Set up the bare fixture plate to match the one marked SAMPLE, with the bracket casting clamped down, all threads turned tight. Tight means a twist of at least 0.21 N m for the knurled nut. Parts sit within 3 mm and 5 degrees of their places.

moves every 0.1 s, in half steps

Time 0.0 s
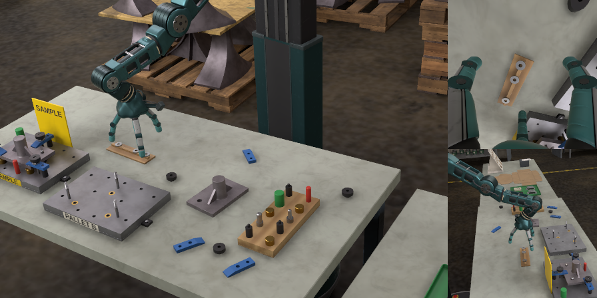C531 R415749689500600500429500429148t500416653i573542653m427542653e450666716

hold
R499500498498496501500t500506500i495497500m505497500
R498500494496488502500t500512500i490494500m510494500
R496498491494480502500t500511500i490494500m510494500
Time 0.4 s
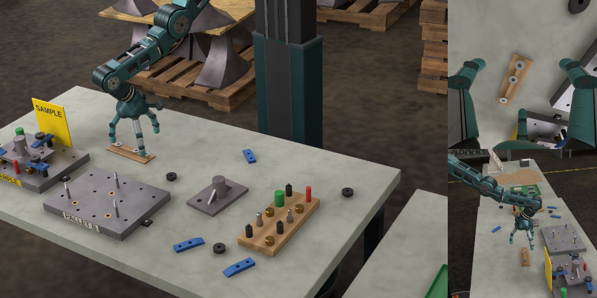C531 R415749689499600498433498425134t500425653i565538653m435538653e450667716

R493496488493472503500t500509500i491495500m509495500
R493498488493468503500t500506500i491495500m509495500
R494498487493466503500t500505500i491495500m509495500
R494496487493466503500t500505500i491495500m509495500
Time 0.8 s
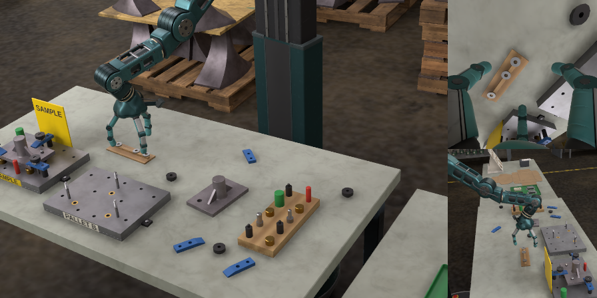C531 R413748686498600493452493413112t500433653i555532653m445532653e453670717

R495494489495466504500t500507500i491495500m509495500
R497494493495466504500t500508500i491495500m509495500
R498492494497466503500t500508500i490494500m510494500
R500492496499466503500t500508500i490494500m510494500
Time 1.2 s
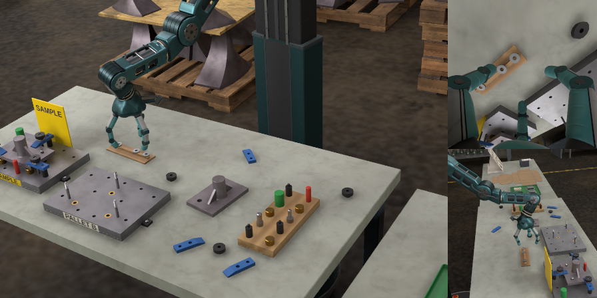C531 R413746684498599489475489404090t500442653i544525653m456525653e456674718

R499490494499466503500t500508500i490494500m510494500
R502492499499466503500t500508500i490494500m510494500
R501490502502468504500t500508500i489494500m511494500
R502488504503468503500t500511500i489494500m511494500
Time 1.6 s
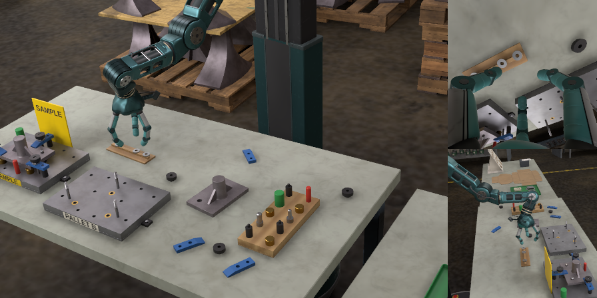C531 R413744684499599489498489401064t500452653i532518653m468518653e460677719

R502486506503466503500t500512500i489493500m511493500
R505486507503466503500t500513500i490494500m510494500
R506486508505466502500t500513499i494497499m506497499
R505484511507466501500t500513499i496498499m504498499
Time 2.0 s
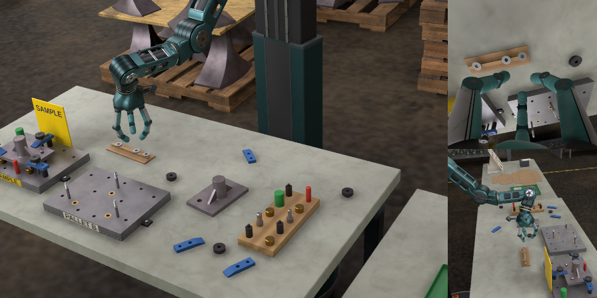C531 R414741686500600492523493403038t500468653i522512653m478512653e463681720

R504482515510468502500t500503499i495497498m505497498
R506482515510472502500t500508497i486492494m514492494
R506486513509476501500t500503500i500500501m500500501
R504490509506480499500t500503501i503502502m497502502
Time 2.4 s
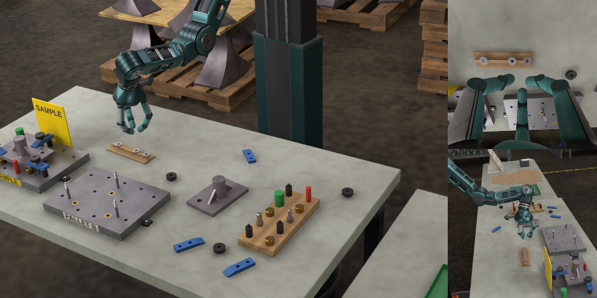C531 R415738689500600499541499409023t500476651i515509651m485509651e467684722

R503494507504486500500t500501502
R502496504t500503499i496498498m504498498
Rt500501500i501501500m499501500
hold
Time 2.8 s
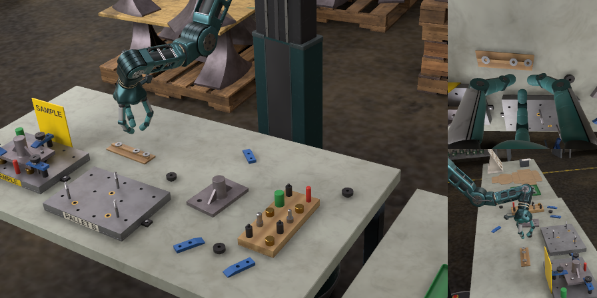C531 R415737689500600500545500411025t500477652i517510651m483510651e468685722

hold
B500500501
B500500506
B500500515
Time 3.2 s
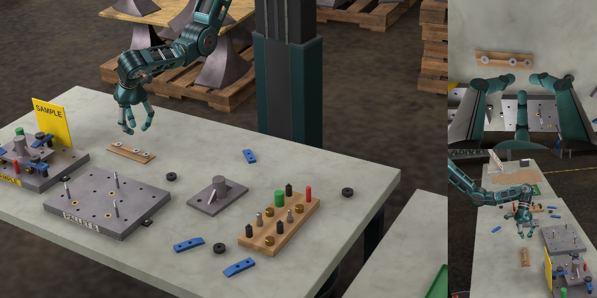C531 R416737688500600500546500411029t500476652i520511652m480511652e468685722

B500500526
B500500536
R503500497 B500500546
R503500497500498500500 B500500555
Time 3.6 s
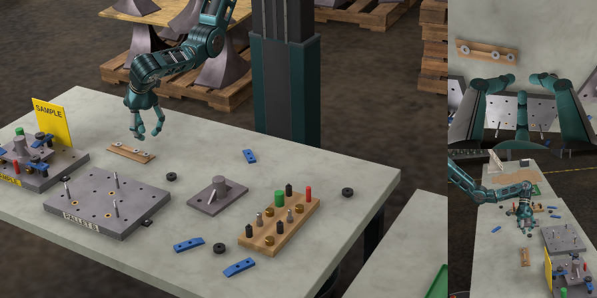C531 R426737678500600500555500417029t500476652i520511652m480511652e473685717

B500500563
B500500569
B500500575
B500500580
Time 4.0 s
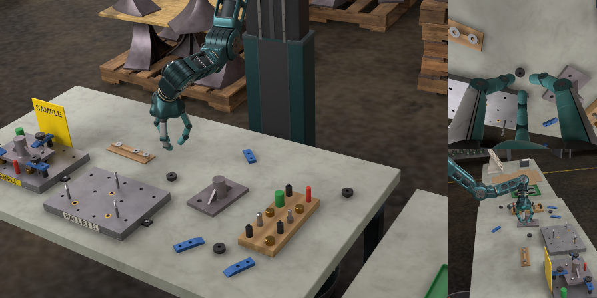C531 R448737661500600500572500430029t500476652i520511652m480511652e485685710

R502500500 B500500583
B500500585
B500500586
B500500585
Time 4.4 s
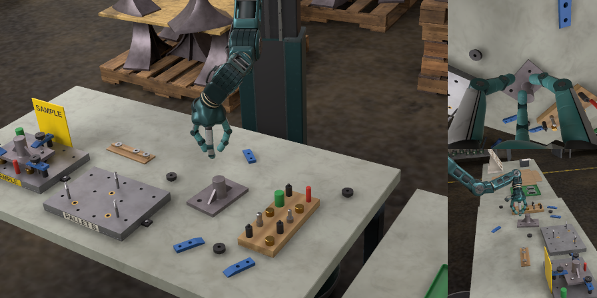C531 R478737648500600500586500449029t500476652i520511652m480511652e502685704

B500500583
B500500580
B500500576
B500500570
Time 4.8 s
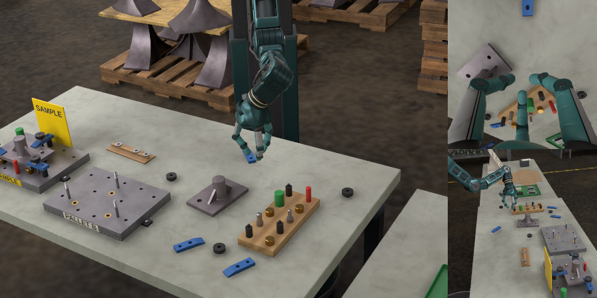C531 R508737642500600500595500470029t500476652i520511652m480511652e519685702

B500500563
B500500554
R497498501 B500500546
B500500536
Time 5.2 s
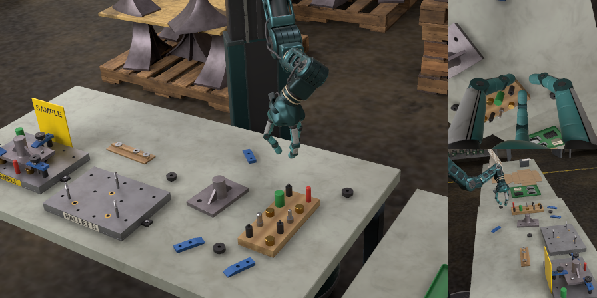C531 R528737642500600500599500485029t500476652i520511652m480511652e531685704

R497500501 B500500526
B500500515
R496500500
B504500494
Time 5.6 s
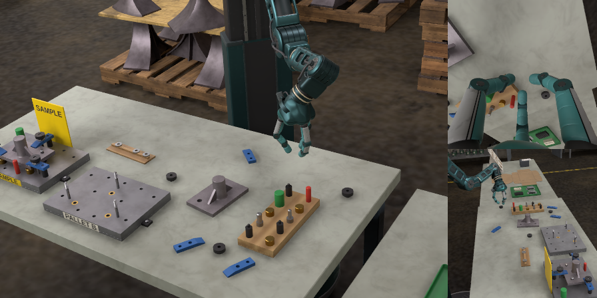C531 R532737642500600500599500488029t500476652i520511652m480511652e535685704

R498500499 B511500481
B519499468
R499504494500502500500 B526499457
B532499447
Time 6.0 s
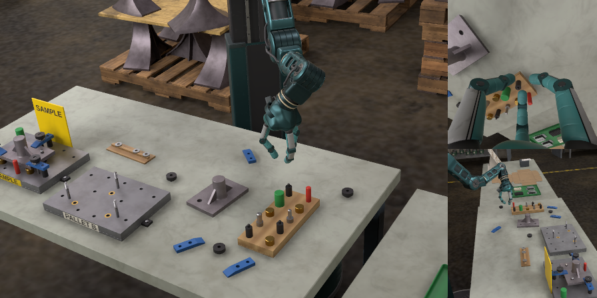C531 R521737634500600499598500478029t500476652i520511652m480511652e530685697

B537498438
R496500498 B541497429
B545497424
B548497422
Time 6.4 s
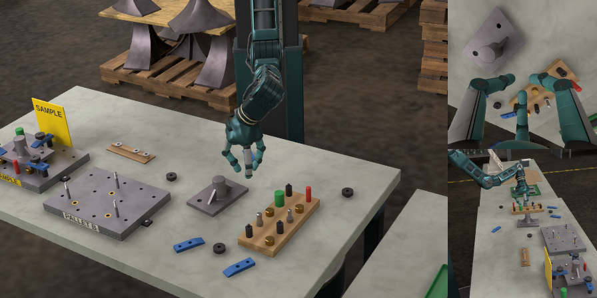C531 R493737619500600500591500459029t500476652i520511652m480511652e516685680

B549496419
B550496416
B549496418
B547496422
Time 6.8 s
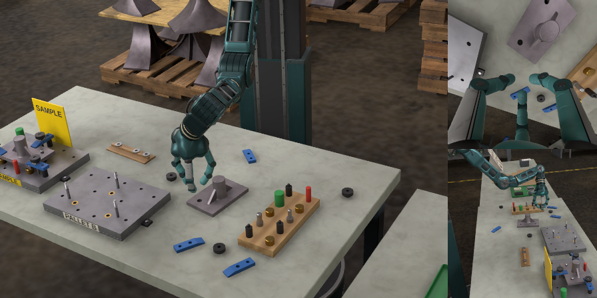C531 R458737608500600500579500438029t500476652i520511652m480511652e495685663

B544497426
B541497434
B536498441
B531498449
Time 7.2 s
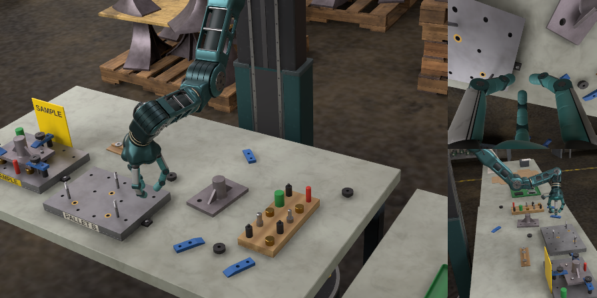C531 R429737607500600500566500425029t500476652i520511652m480511652e474685652

B524498460
R502498502 B517499472
R504498501 B510499485
R506498501
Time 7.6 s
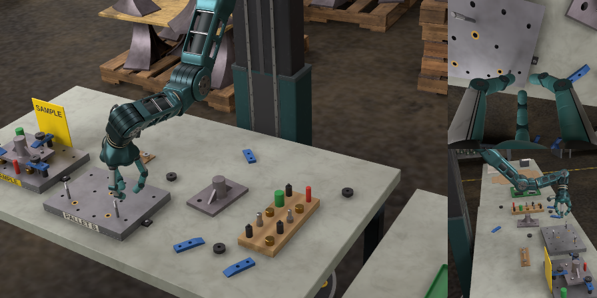C531 R418738607500600500561500420029t500476652i520511652m480511652e465685649

hold
hold
hold
hold
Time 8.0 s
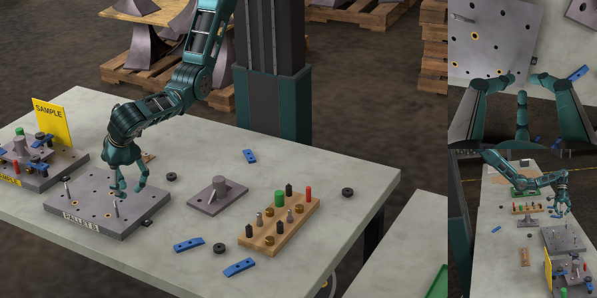C531 R419737607500600500561500420029t500476652i520511652m480511652e465685649

R515500503500488500500 B500500500
R538498506500474500500
R562496511500458500500
R574494512500448500500
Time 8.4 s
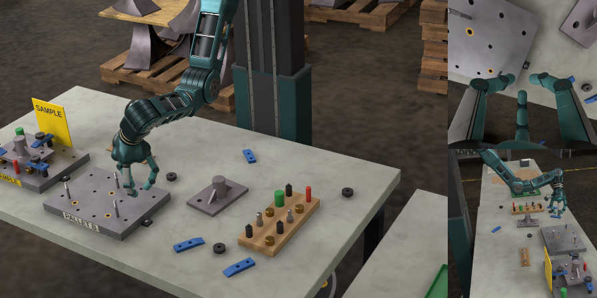C531 R428737608500600500576500435029t500476652i520511652m480511652e470689653

R583496514500442500500
R585496514500440500500
R585496514500440500500
R585496514500440500500
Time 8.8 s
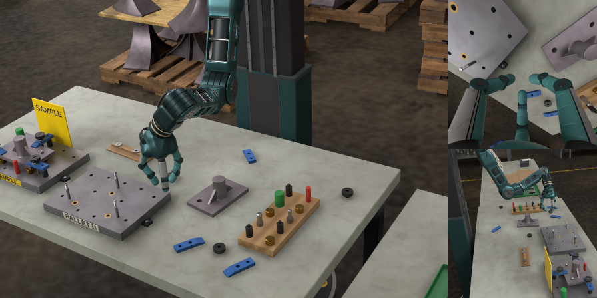C531 R445736611499600500596500472029t500476652i520511652m480511652e482697664

R585496514500438500500
R587496513500438498500
R587496513502440498500
R585496514500440500500
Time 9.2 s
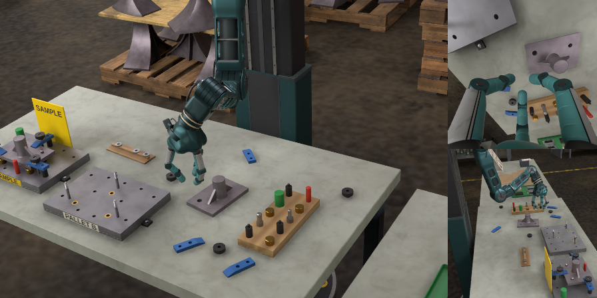C531 R463735613500600500599500516029t500476652i520511652m480511652e490701675

R585496514500440500500
R585494514500440498500
R585494514502438498500
R585496514500438498500
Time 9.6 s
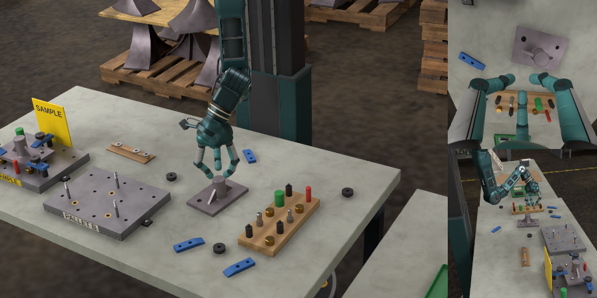C531 R481734616499600500583501556029t500476652i520511652m480511652e493703685

R585496514500440498500
R585496514500440498500
R585494514500440498500
R585494514500440498500
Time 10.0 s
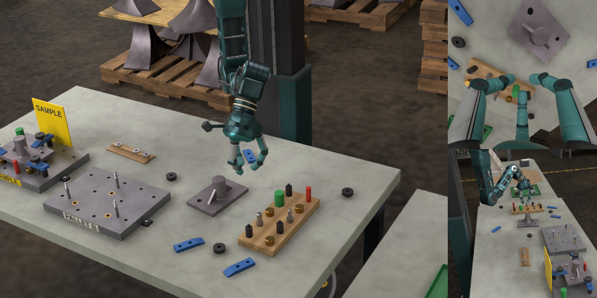C531 R498732619499600499551501586029t500476652i520511652m480511652e494703691

R585496514502440498500
R585496514502440498500
R585500514500440498500
R581506512500442498500
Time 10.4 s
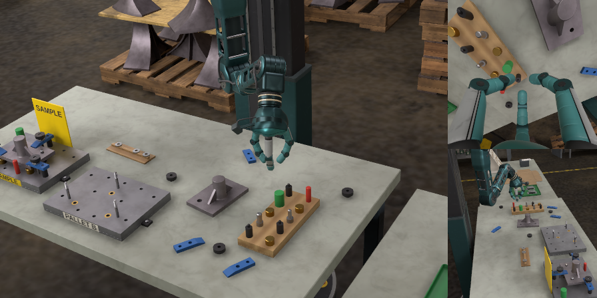C531 R516732621499600499511501599029t500476652i520511652m480511652e494704693

R564520510500454498500
R544532506502470498500
R523534503502484498500
R508528500
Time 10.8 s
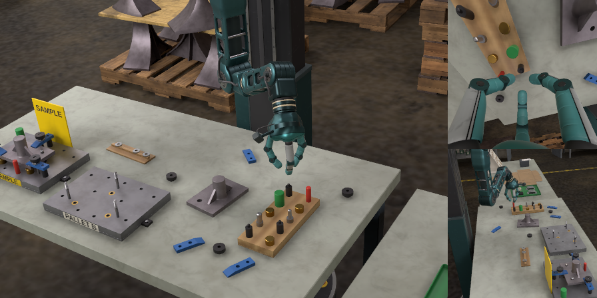C531 R524738622500600500491500600029t500476652i520511652m480511652e493704694

R500518500
R498510500
hold
R500502500
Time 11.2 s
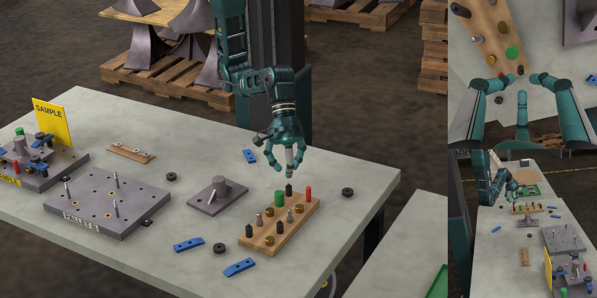C531 R524740622501600500491500600029t500476652i520511652m480511652e493704695

hold
hold
R499516496
R501532494
R501546496
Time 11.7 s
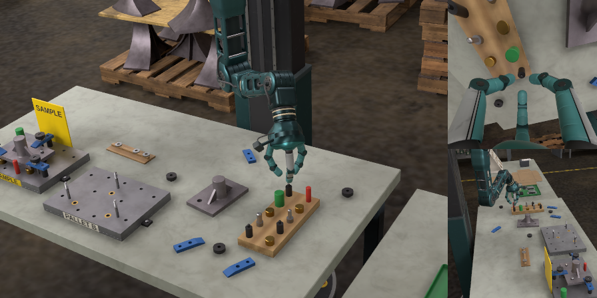C531 R524744622501600500491500600029t500476652i520511652m480511652e493704695

R500550498
R498548500
R500542500
R500532500
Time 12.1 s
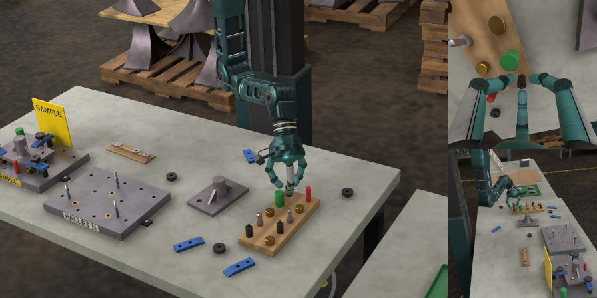C531 R524754621501600500491500600029t500476652i520511652m480511652e492703697

R500520500
R500510498
hold
R500500500
hold
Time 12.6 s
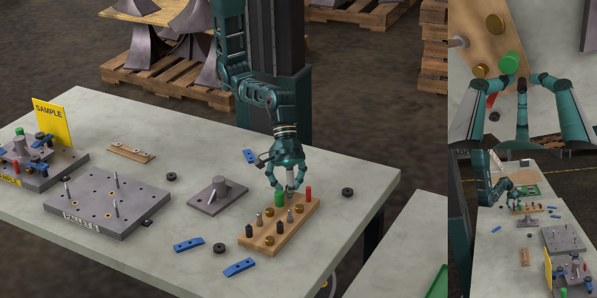C531 R524756621501600500491500600029t500476652i520511652m480511652e492703697

Rt500502500i498499500m502499500
Rt500508500i493496500m507496500
Rt500505500i497498500m503499500
Rt500504499i494497498m506497498
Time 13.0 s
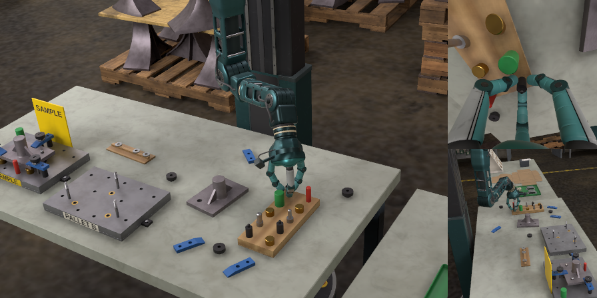C531 R524756621501600500491500600019t500482652i516509652m484509652e492703697

Rt500501500i498499500m502499500
Rt500504500i496498500m504498500
Rm499501501
Rt500500499i499500500m501499500
Rt500503498i495497497m506497497
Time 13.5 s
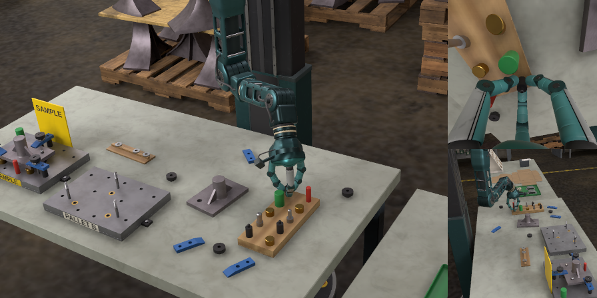C531 R524756621501600500491500600016t500483652i513508653m485508653e492703697

Rt500506497i492496495m510494495
R500496500m509495495
R500480500
R500462500i493496497
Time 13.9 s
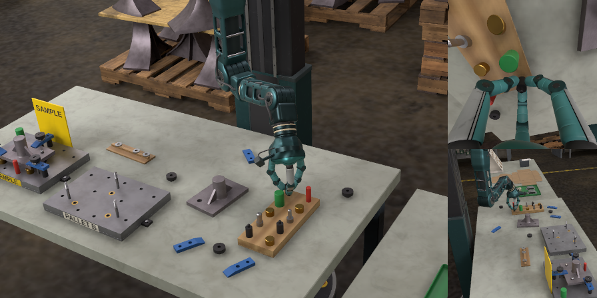C531 R524753621501600500491500600013t500484652i512507651m487508652e492703697

R498448498
R489444498500504500500t500506497m509495495
R468450495500512500500t500507497i491495496m510494495
R442462490500522502500t500508496i490494494m511493494
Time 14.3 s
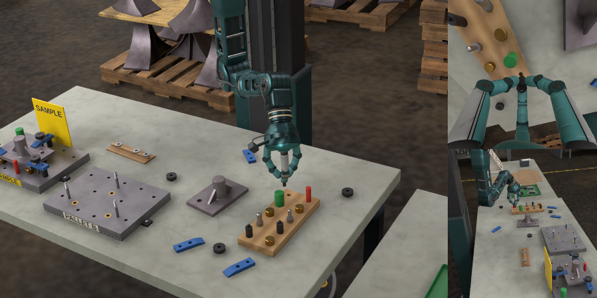C531 R520743621501600500497500600013t500484652i512507652m487508652e492703696

R421478487500530502500t500509496
R409488486500536500500
R402494485500538500500
R402498483500538502500t500508496
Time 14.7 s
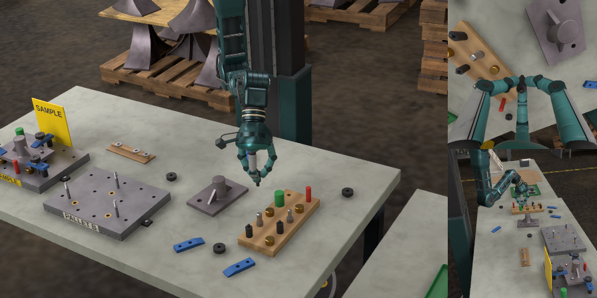C531 R501740618501600500522500598013t500485652i512507652m487508652e493703697

R402498483500538502500
R400498484500538502500
R400498484500538502500
R399498482500538502500
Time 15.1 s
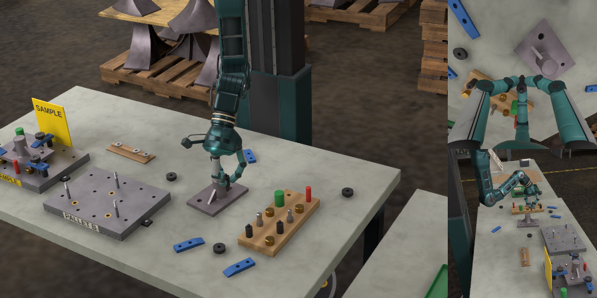C531 R481740615501600500547500588013t500485652i512507651m487508652e493704694

R400498484500538502500
R399498482500538502500
R402498483500538502500
R402498483500540502500
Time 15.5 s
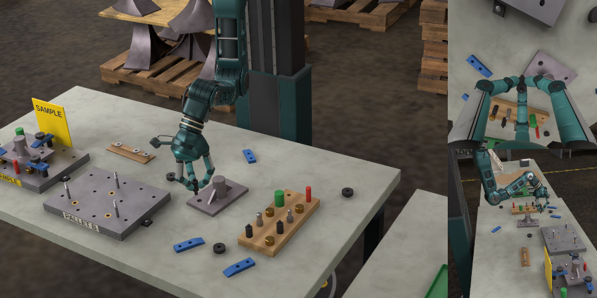C531 R460740612501600500569499572013t500485652i512507651m487508652e491703685

R402498483500540502500
R400498484500538502500
R400496484498538502500
R400496484498538502500
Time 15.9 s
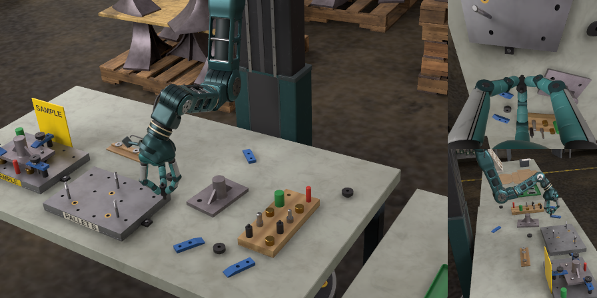C531 R439739608501600500586500550013t500485652i512507651m487508652e484701675

R402498483500538502500m512492493
R402500483500538502500
R408508484500536500500
R419518486500530500500
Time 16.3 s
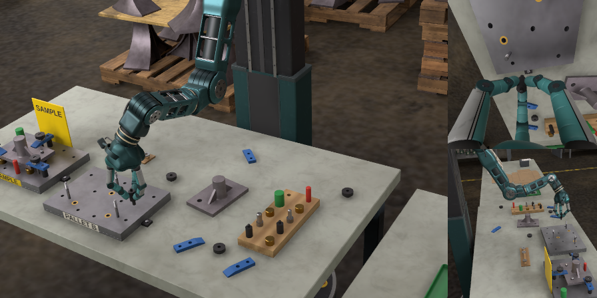C531 R420741605501600500596499526013t500485652i512507651m487507652e474696665

R447530492500520502500
R474534496498510502500
R494528499498504502500
R500518500
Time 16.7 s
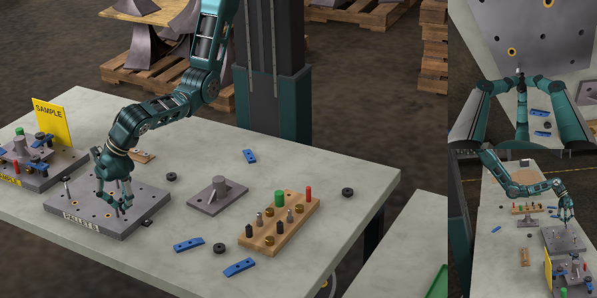C531 R414746604501600500598500519013t500485652i512507651m487507652e470694662

R502510502
R500506500
R500504500
hold
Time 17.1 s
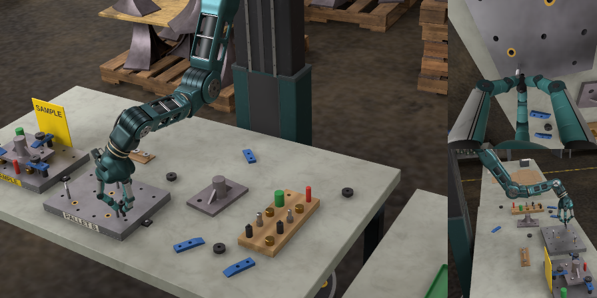C531 R414748604500600500598500519013t500485652i512507651m487507652e470694662

hold
hold
R503502497
R505506495
R503514495
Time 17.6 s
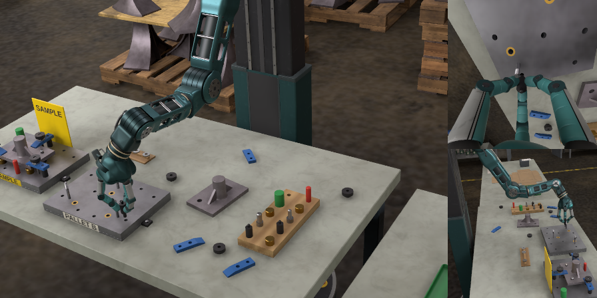C531 R415749604500600500598500519013t500485652i512507651m487507652e470694662

R502522498i490495495m511492493
R500526500i490495495m511492493
R500524502i490495495m511492493
R500520500m511492493
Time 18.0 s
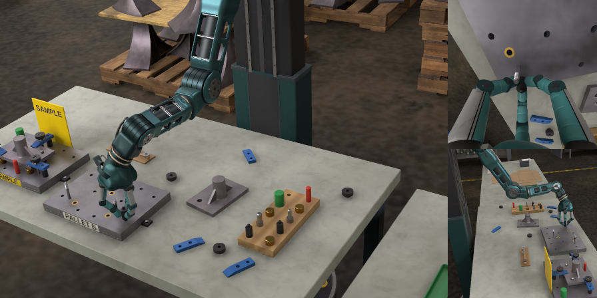C531 R415753604500600500598500519013t500485652i512507652m487507652e470694662

R500514500m511492493
Rm511492493
Rm511492494
Rm511492494
Rm511492494
Rt500506497i492496496m508494495
